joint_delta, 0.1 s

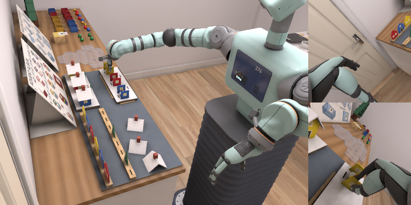R joints 28 68 -26 69 65 -106 132, 430 -654 67, -1 -8 -100, -12 -99 8, 6, tips 12 26 105, 13 52 106, 5 37 60. L joints 69 104 -56 133 98 -74 77, 405 315 285, 0 0 -100, -100 0 0, 81, tips 13 10 103, 18 -89 104, 3 -90 105. Torso joints 318. Base. Camera 813 634 849, -37 -70 -60, -91 41 8

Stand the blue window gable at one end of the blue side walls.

R500505504507508490502501t500500500i500500500m500500501 B500500500
